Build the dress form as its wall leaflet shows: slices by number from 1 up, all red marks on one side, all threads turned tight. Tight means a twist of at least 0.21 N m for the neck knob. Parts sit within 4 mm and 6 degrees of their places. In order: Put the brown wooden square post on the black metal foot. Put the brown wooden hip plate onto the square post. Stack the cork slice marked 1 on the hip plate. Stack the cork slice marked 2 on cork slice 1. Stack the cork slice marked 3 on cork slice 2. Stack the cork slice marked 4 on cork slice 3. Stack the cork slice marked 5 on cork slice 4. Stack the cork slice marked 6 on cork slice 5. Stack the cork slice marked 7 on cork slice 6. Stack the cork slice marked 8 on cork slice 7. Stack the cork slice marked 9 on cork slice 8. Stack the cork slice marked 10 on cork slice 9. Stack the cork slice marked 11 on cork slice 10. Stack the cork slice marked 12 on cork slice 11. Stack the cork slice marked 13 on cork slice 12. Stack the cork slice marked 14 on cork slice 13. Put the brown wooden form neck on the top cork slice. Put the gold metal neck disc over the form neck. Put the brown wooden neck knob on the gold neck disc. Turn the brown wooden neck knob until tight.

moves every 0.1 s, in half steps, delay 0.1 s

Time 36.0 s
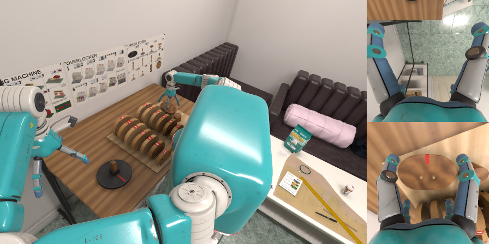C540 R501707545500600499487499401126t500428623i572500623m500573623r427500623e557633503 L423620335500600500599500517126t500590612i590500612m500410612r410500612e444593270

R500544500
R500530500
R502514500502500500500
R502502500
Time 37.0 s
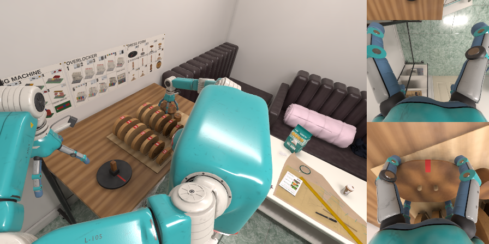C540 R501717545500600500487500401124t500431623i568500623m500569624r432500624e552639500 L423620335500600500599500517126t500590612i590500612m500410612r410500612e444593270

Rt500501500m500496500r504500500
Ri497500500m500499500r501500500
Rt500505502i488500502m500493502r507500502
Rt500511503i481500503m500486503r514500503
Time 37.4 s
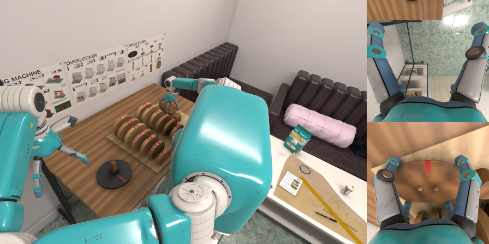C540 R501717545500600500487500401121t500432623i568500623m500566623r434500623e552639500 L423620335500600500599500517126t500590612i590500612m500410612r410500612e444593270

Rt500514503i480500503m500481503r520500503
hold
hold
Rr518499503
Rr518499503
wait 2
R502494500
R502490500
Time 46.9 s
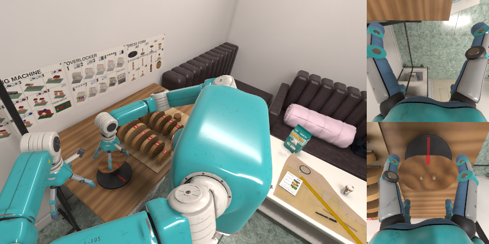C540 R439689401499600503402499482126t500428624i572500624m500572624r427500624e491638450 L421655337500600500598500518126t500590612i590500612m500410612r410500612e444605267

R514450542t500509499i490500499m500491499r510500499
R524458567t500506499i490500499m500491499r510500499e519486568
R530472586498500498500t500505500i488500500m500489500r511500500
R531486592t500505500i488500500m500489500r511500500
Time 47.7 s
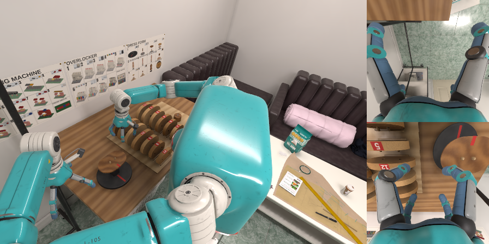C540 R448678431499600502402499482081t500450623i542500623m500544623r457500623e503634476 L421656337500600500598500518126t500590612i590500612m500410612r410500612e444605268

R532498596498500498500t500508500i488500500m500488500r512500500 L520514576
R532498594t500511500i495500500m500494500r506500500 L523518591
R532498594t500512500i495500500m500494500r506500500 L526518599
R532498596t500512500 L529518600
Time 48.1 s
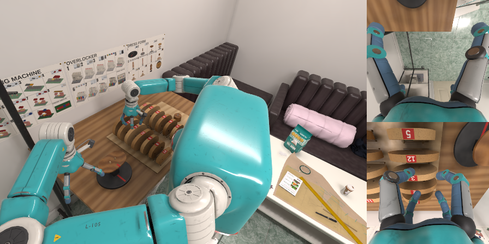C540 R455678452499600501402500482057t500461623i530500623m500531623r469500623e516632489 L425659353500600499598500518126t500590612i590500612m500410612r410500612e440608281

R532496594t500502499i493500498m500493498r507500498 L527516601
R532496594500502500500t500503500i499500500m500498500r501500500 L527518601
R532498594t500504499i496500499m500496499r504500499 L526520599502498502500
R532498596t500509498i492500497m500491497r509500497 L526522597
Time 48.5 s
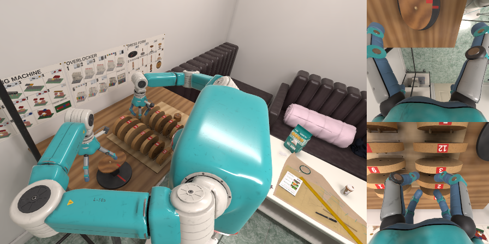C540 R462678473500600501402500482043t500469623i525500622m500526623r475500623e529628499 L431663375500600499598500518126t500590612i590500612m500410612r410500612e439611303

R532498594498500500500t500501500i500500501m500499500r501500500 L525532593
R532500594t500499501i504500501m500504501r496500501 L524546587
R530504586i506500502 L518562564
R526510576r496500501 L512572541
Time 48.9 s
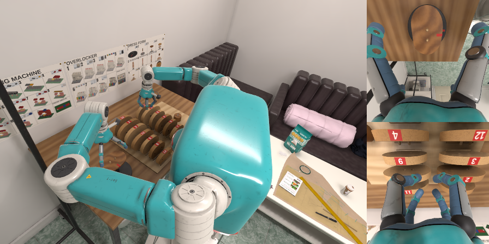C540 R469678494500600500402500482036t500474623i524500622m500523622r477500622e540623504 L436672396500600500598500519126t500590612i590500612m500410612r410500612e444615324

R518518556 L508570519
R515526538 L505556507
R510518519 L502530502
L502508500
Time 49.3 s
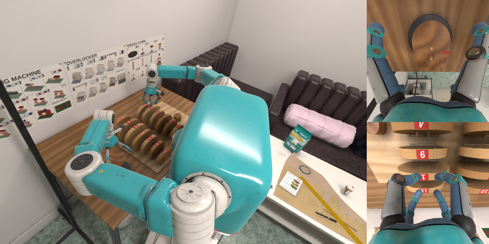C540 R473682508500600500402500482040t500473623i527500623m500527623r473500623e545623505 L437687402500600500598500519126t500590612i590500612m500410612r410500612e449622331

L502498500500500500500
hold
R500498500
hold
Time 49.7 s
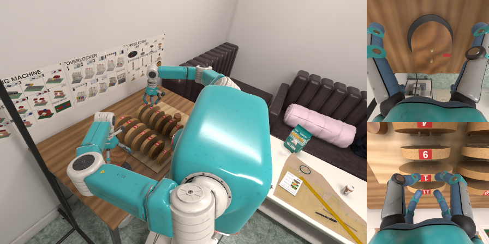C540 R473683508500600500402500482040t500473623i527500623m500527623r473500623e545623505 L438688402500600500598500519126t500590612i590500612m500410612r410500612e450623331

R500500500t500496500i504500500m500504500r496500500 L500496498
R501518504t500495500i505500500m500505500r495500500
R499536508m500505500e493512495
R499546508r497500500
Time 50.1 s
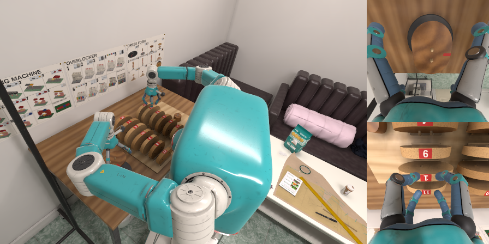C540 R473685509500600500402500482046t500470623i530500623m500529623r471500623e545624505 L437688402500600500598500519126t500590612i590500612m500410612r410500612e450623331

R499544506502500502500 L502498500
R500538502
R502526500
R502514500
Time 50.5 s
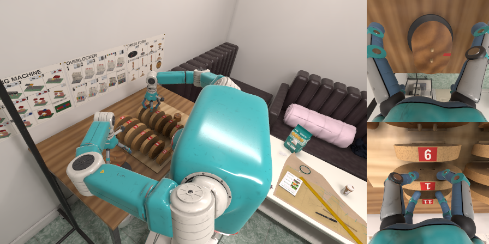C540 R473695510500600501402500482051t500468623i532500623m500532623r468500623e543628503 L437688402500600500598500519126t500590612i590500612m500410612r410500612e450623331

R502502500
hold
hold
Rt500504500i496500500m500496500r504500500
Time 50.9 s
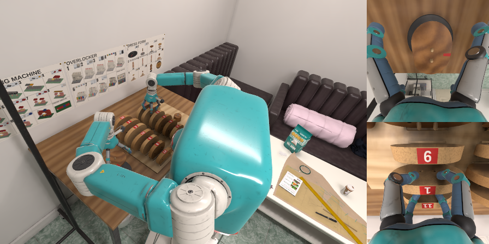C540 R473697510500600501402500482051t500468623i532500623m500532623r468500623e543629503 L437688402500600500598500519126t500590612i590500612m500410612r410500612e450623331

Rt500505500i495500500m500495500r505500500
Rt500505500i495500500r505500500
Rt500505500i495500500m500495500r505500500
Rt500505500i495500500m500495500r505500500
Rt500505500i495500500m500495500r505500500
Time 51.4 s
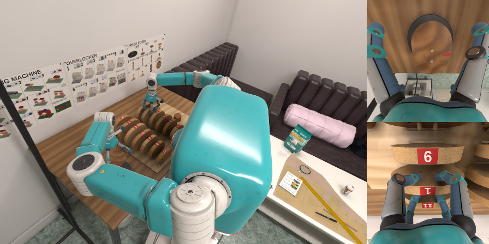C540 R473697510500600501402500482040t500474623i527500623m500527623r473500623e543629503 L437688402500600500598500519126t500590612i590500612m500410612r410500612e450623331

Rt500505500i495500500m500495500r505500500
Rt500500499i495500500m500498500r501500500
Rt500513494i481500491m500481492r520500491
Rt500526484i465500475m500465476r536500475
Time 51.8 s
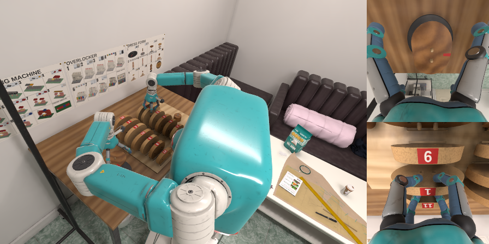C540 R473697510500600501402500482033t500477623i522500624m500524623r476500624e543629503 L437688402500600500598500519126t500590612i590500612m500410612r410500612e450623331

Rt500534475i457500460m500456461r544500460
Rt500532476i458500461m500458462r542500462
Rt500531477
Rt500530478m500458463
hold
R502494500 L502494500
R502474500 L502476500
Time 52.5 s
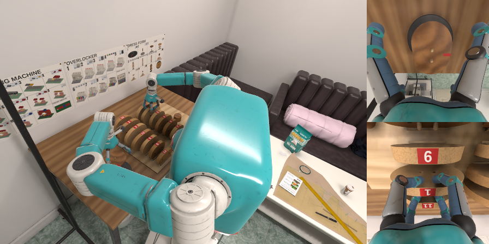C540 R473697510500600501402500482027t500481621i520500623m500521622r479500622e543629503 L437688402500600500598500519126t500590612i590500612m500410612r410500612e450623331

R502452500 L500452500e493486495
R500428498 L502428500500498498500
R501412492498496502500 L504418501501492496500
R498418476498486511500 L503432504501480492500
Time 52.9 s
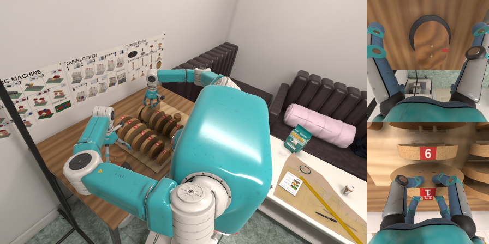C540 R473688510500600501402500482027t500481621i520500623m500521622r479500622e544625504 L437679402500600500598500520126t500590612i590500612m500410612r410500612e448619330

R497438460497478519500 L505458507501472486500
R496454454498474523500 L508476509501468484500
R495464452498472523500 L507486507501468484500
R495468452496472523500 L507488507501468484500
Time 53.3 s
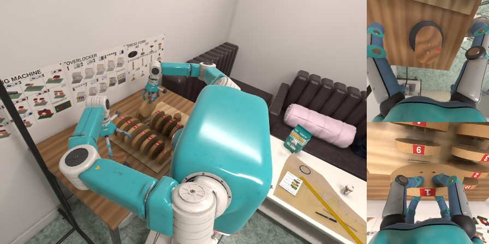C540 R471674503487599499406488468027t500481621i520500623m500521622r479500622e550619507 L439669404510600502592490538126t500590612i590500612m500410612r410500612e447615331

R495470452496472523500 L507490507501468484500
R496470454498472523500 L505488507501468486500
R495470452498472523500 L505488507501468486500
R495472450498472523500 L505488505503466483500
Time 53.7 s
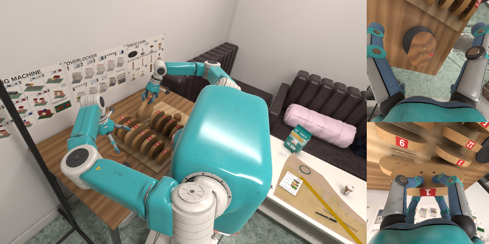C540 R469668492471596493419472449027t500481621i520500623m500521622r479500622e556617508 L440667405521598506578479559126t500590612i590500612m500410612r410500612e448616331

R492474447496472523500 L507490505503468485500
R491476443496472523500 L507488507501468486500
R493480438498472525500e508504499 L507488507501468484500
R492486432498472525500e504510497 L507488507501468484500
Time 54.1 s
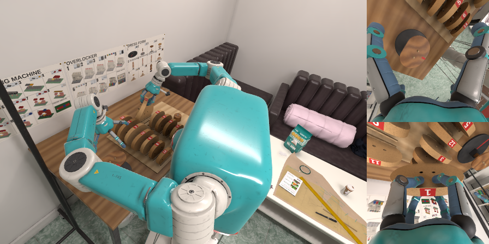C540 R467663482460590484435460435027t500481621i520500623m500521622r479500622e559617508 L441665407529595514561471574126t500590612i590500612m500410612r410500612e448617330

R491490428498472523500t500530479m500458462 L507490505501468486500
R490494425496472523500 L507490505501468486500
R490496423496472523500 L507488507501468484500
R489498419498472523500 L507486507503466483500
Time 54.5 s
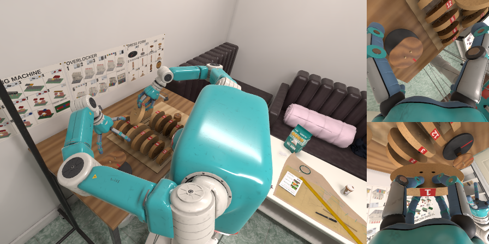C540 R465661466449582473459449424027t500481621i520500622m500521622r479500622e559621507 L443663409536591523536464586126t500590612i590500612m500410612r410500612e447619327

R489500419498472525500 L507488507503468485500
R489500419498470525500 L505490505501470486500
R489500419498472523500 L507490505501472486500
R487498421496474523500 L507490505502478489500
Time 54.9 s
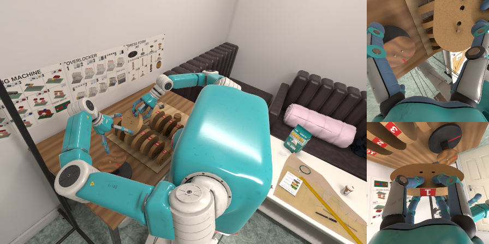C540 R462662446442570458490443419027t500481621i520500622m500521622r479500622e555630504 L444660411540585535506460591126t500590612i590500612m500410612r410500612e446622324

R488500423496474521500 L505492503501482492500
R490500433499476518500 Le503512495
R492498447499480516500 L502496502500496498500
R497498470
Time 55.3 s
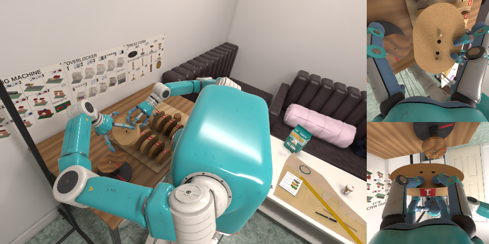C540 R458662429442560445515442420027t500481621i520500622m500521622r479500622e548638499 L445659412540582541491459591126t500590612i590500612m500410612r410500612e446625321

R502496489t500529480i458501460r542501462
R504496497
hold
L504500499
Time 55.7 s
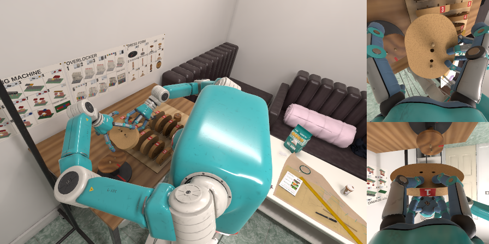C540 R458662425442558442521442421027t500481621i520500622m500521622r479500622e546640498 L445659412541582541490460591126t500590612i590500612m500410612r410500612e446625322

L514512508502504500500
L523524516504506497500
L526530520504504497500
L526530520504502497500
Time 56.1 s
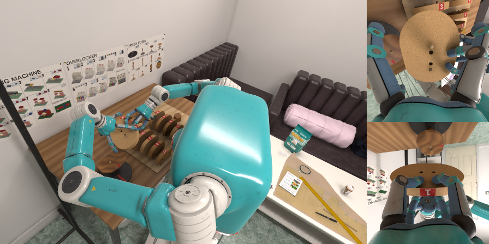C540 R458662425442558442521442421027t500481621i520500622m500521622r479500622e546640498 L448663414543581541492458591126t500590612i590500612m500410612r410500612e448627323

L521526514
L516520511
Ri458501460m500458461r542501462 L509510506
Ri458501460r542501462
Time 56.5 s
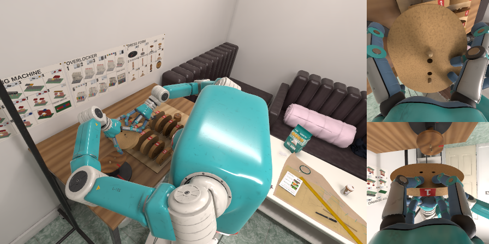C540 R458662425442558442521442421027t500481621i520500622m500521622r479500622e546640498 L452668418544580542492457590126t500590612i590500612m500410612r410500612e450630326

Rt500529481i458501460r542501462
Ri458501460r542501462
Ri458501460r542501462 Lt500496503i496500503m500504503r504500503
Ri458501460r542501462 L502498500t500495504i495500504m500505504r505500504
Ri458501460r542501462 L502500502t500495504i495500504m500505504r505500504
Ri458501460r542501462 Lt500495504i495500504m500505504r505500504
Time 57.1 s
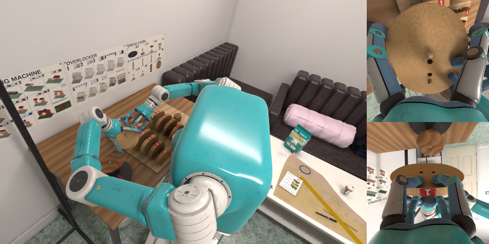C540 R458662425442558442521442421027t500481622i520500622m500521622r479500622e546640498 L452669418544580542492457590126t500587614i587500614m500412614r413500614e450630326

Ri458501460r542501462 Lt500495504i497500502m500506504r505500504
Ri458501460r543501462 Lt500499500i499500500m500506504r506500504
Ri458501460r543501462 Lt500498501i496500502m500503502r503500502
Ri458501460r542502462 Lt500483507i475500510m500524509r524500509
Ri458501460r542502462 Lt500467510i451500511m500548510r548500509
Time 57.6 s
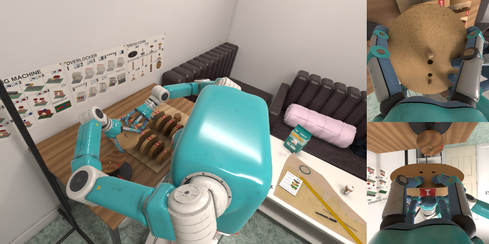C540 R458662425442558442521442421027t500481622i520500622m500521622r479500622e547640498 L452669418544580542492457590126t500583617i585500615m500416617r417500618e450631326

Ri458501460r543502462 Lt500455508i435500505m500565503r565500503
Ri458502460r542502462 Lr564500502
Rt500523487i464502473m500464473r536502474 Lm500560502
Rt500508497i485501494m500486494r514501494 Li439501503m500558502r562501502
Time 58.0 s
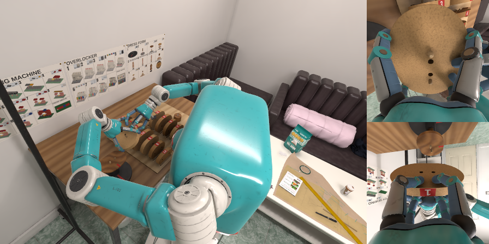C540 R458662425442558442520442421027t500481622i520500622m500521622r479500622e547640498 L452669418544580542492457590126t500580618i579500618m500424619r422500619e450631326

R502494500t500499500i501500500m500501500r499500500 Li440501503r562501502
R502494502t500498500i502500500m500502500r498500500
R507492505t500498500i503500500m500503500r497500500 Lt500455508i440502503r562502502
R518482519t500497500i503500500m500503500r497500500 Li441502503r562502502
R530474533500502498500t500492500i510500500m500508500r491500500 Li441502503r563502502
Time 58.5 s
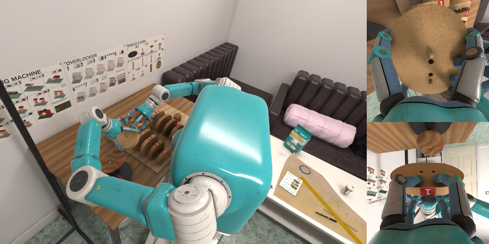C540 R458662426442558442520442421033t500477622i523500623m500524623r476500623e547639499 L452669418544580542492457590126t500581618i578500618m500424619r422500618e451631326

R535484544500512490500t500490500i509500500r493500500 Li441502503r563502502
R534500553503522481500t500494500i506500500 L502496498500502502500i441503503r563503502
R530510553502526477500 L497498494499508504500t500455508i441503503m499557502r563503502
R524516551502528477500 L493502493498516509500i441503504m499557503r563503503
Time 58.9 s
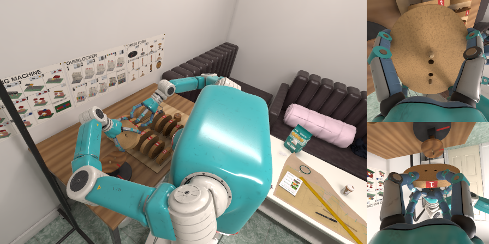C540 R465659435442562448509441420050t500468623i532500623m500531623r469500623e556631503 L452669418544580541493457590126t500581618i578500618m500424619r421500618e451631326

R519518549502528477500 L492504489498524513500t500454508i441504504m499557503r563504503
R517518546504528477500 L492506487499530516500i441504504m499557503r563504503
R508520541504528475500 L489508486499532516500i441504503m499557503r564504502
R496520535502528475500 L489506486499532516500i442504503m499557503r564504502
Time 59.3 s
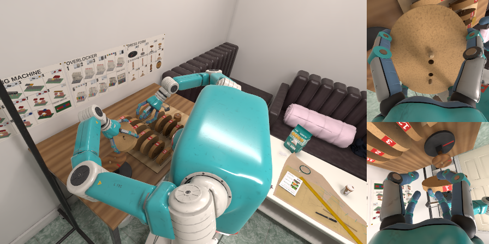C540 R470663447444573462481444420051t500468623i532500623m500532623r468500623e561627505 L450671416542584533512459590126t500580618i578500618m500424619r421500618e450628329

R485518527502528477500 L489506486499532516500i442505503m499557503r564505502
R478518522504528477500 L491506485499532518500i442505504m499556503r564505502
R473518519504528475500 L492506487499532518500t500453508i442505504m498556503r564505502
R473518517504528475500 L491508485497532517500i442505504m498556503r564505502
